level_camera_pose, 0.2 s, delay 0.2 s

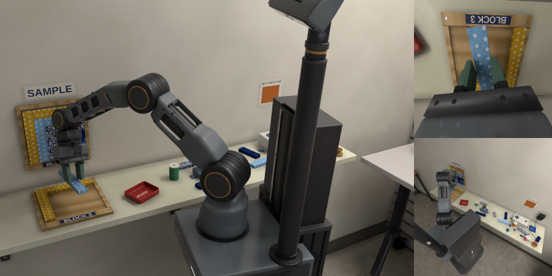R -403 711 1189, 13 94 -33, -77 -12 -63, 30. Base. Camera 1697, 2 42 91, 100 -4 0
R399678547513594467423488437030 B500500500

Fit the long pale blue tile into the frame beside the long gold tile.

R387688538506593464414486451027
